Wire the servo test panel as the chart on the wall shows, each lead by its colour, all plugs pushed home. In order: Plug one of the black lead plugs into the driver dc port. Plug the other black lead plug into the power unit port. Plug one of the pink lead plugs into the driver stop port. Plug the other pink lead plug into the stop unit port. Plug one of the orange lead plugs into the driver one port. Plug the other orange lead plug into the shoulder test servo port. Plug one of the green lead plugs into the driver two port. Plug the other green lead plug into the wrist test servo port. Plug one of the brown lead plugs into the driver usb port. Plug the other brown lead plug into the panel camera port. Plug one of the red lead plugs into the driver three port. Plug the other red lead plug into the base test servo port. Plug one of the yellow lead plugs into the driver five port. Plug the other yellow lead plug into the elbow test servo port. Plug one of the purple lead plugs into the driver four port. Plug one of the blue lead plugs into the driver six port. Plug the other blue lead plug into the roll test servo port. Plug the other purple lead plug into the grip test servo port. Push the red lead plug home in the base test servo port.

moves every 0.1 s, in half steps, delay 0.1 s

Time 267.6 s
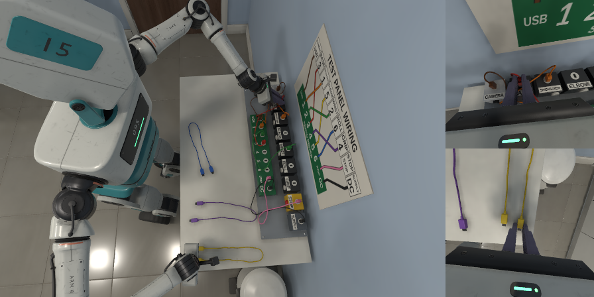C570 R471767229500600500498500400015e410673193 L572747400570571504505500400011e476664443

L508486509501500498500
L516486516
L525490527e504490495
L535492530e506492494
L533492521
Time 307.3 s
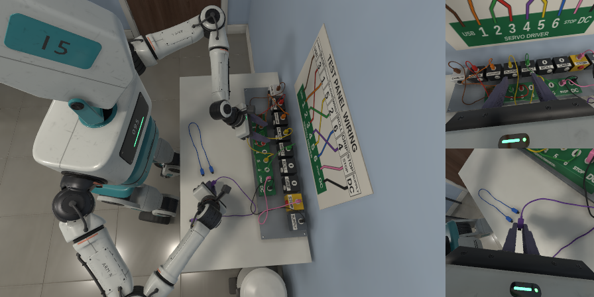C570 R488747302497582558567544441015e440686207 L543728349571570499505494400065e492654420

R559486552547466464500 L411496443491500501500e519508445
R559486552548468460500 L413494442491500501500e519510439
R557484551549472459500 L417496445492500500500e518512430
R556484549547476456500 L422496448492500500500
R555484546545480455500 L439496460
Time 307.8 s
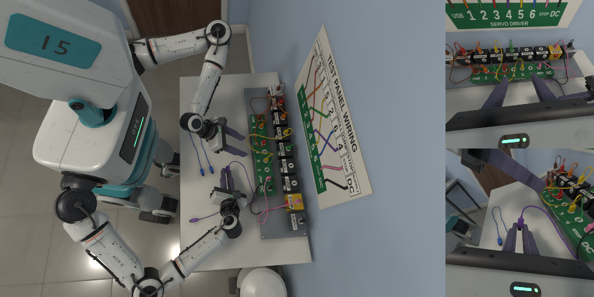C570 R504742316495549587593533486015e444701218 L519727334571570494505486401065e497656404

R551484543543486457500 L462498475497500501500
R540488531532492466500 L483500488497500501500
R525494520520496477500 L495500496
R513496510510498488500
hold
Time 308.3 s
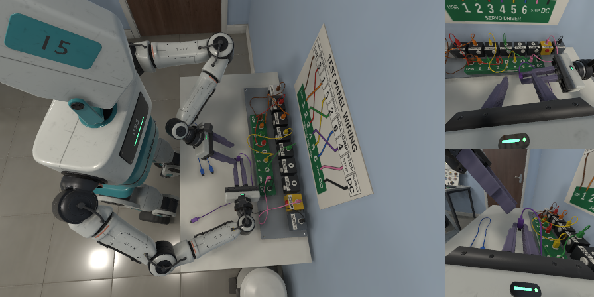C570 R516739326495519598600502505015e449712235 L509726327571570491505482402065e498658395

hold
hold
L513512500
L526524498
L535532496
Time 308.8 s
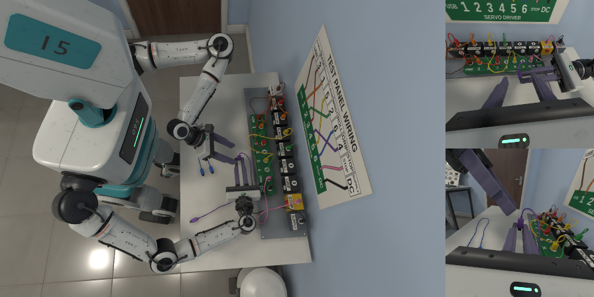C570 R516739326495517598600500505015e450712236 L511728327571570491505483402065e498659396

L535534496
L528526496
L517516499e499500497
L506508500e499496496
hold
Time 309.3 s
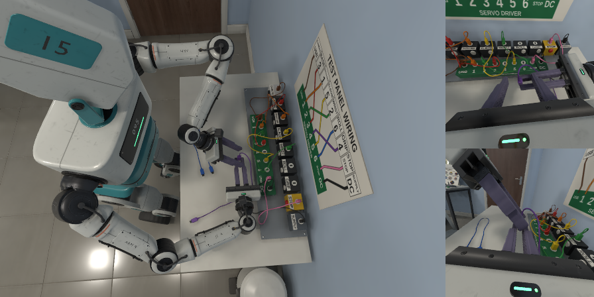C570 R516739326495517598600500505015e450713236 L518735326571570492505483402065e498662397

hold
L500500500500500500460
L500500500500500500460
L500500500500500500460
hold
L500500500500500500460
L500500500500500500475
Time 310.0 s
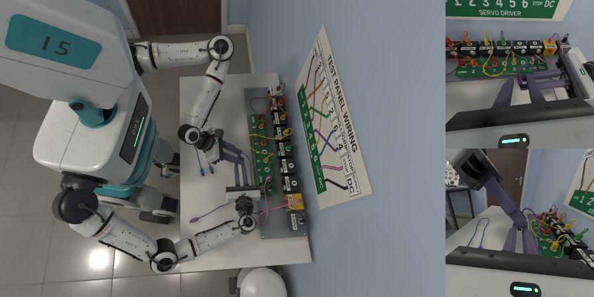C570 R516739326495517598600500505015e450713236 L518735326571570491505483402025e498661397

hold
hold
hold
hold
R500500500500500500518
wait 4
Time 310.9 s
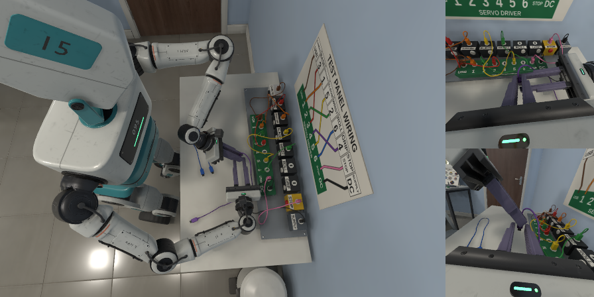C570 R516739326495517598600500505033e450713236 L518735326571570491505483402011e498661397

hold
R500500494
R501498484
R502496465 L503500503502500501500
R503492442 L508502509
R500494425 L519504521504500499500
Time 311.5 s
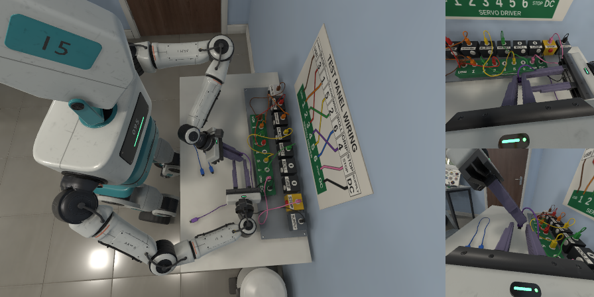C570 R516738322495518598600500505033e449712235 L519735326571570492505483402011e498661397

R497500415 L537506537506500500500
R496506413 L552512548510500501500
R495508415 L560520550512500502500
R497506428 L559530539515500500500
R497506451 L554536523513500500500e501504496
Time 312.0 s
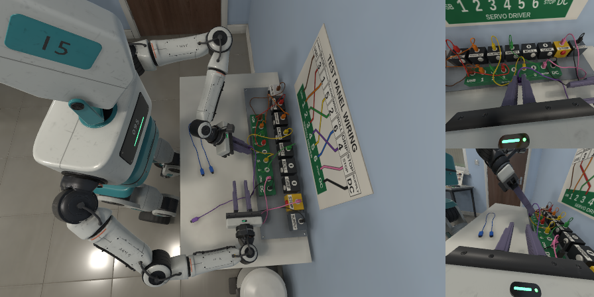C570 R516739300495517598600500505033e446709227 L529738337571571497505491401011e497660406

R498504474 L541534511511500499500
R499502491 L527524502508500500500
L514514502
R500500500 L506506502
hold
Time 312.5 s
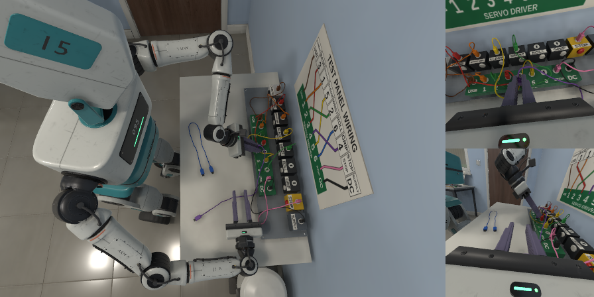C570 R515739293495517598600500505033e446708226 L539745340570571504505500400011e497662404

hold
hold
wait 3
L518504502
L537508503
L542514505
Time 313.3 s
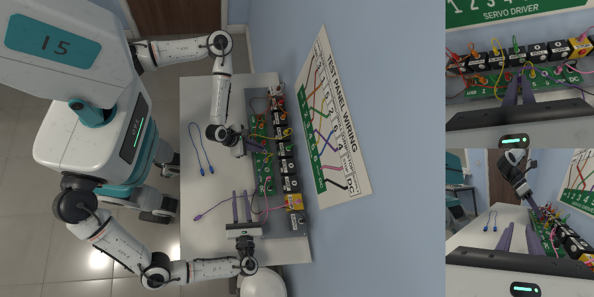C570 R515739293495517598600500505033e446707226 L542746340571571504505500400011e497663404

L537518503
L523518499
L509514492
L500508481
L496502474e505498472
